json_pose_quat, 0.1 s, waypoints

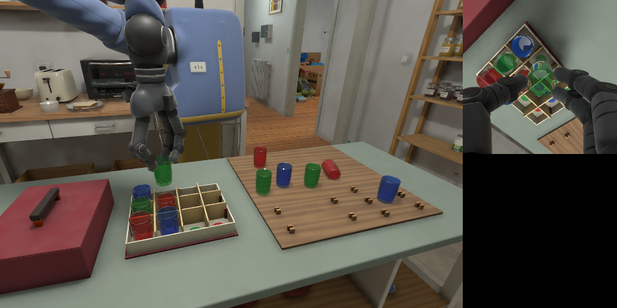R 652 -317 150, 1 0 -100, -60 80 -1, 34, tips 0 -29 176, 15 28 178, -15 28 178. Base. Camera 1199 -387 404, -82 39 -42, 42 91 1
{"arm": {"position": [0.652, -0.317, 0.150], "rotation": [0.004, -0.315, 0.949, -0.004], "gripper": 0.034, "thumb": [0.000, -0.029, 0.176], "index": [0.015, 0.028, 0.178], "middle": [-0.015, 0.028, 0.178]}, "base": [0.000, 0.000, 0.000]}

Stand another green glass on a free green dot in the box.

{"arm": {"position": [0.653, -0.316, 0.099], "rotation": [0.002, -0.315, 0.949, -0.002], "gripper": 0.020, "thumb": [0.000, -0.019, 0.173], "index": [0.015, 0.021, 0.176], "middle": [-0.015, 0.021, 0.176]}, "base": [0.000, 0.000, -0.001]}
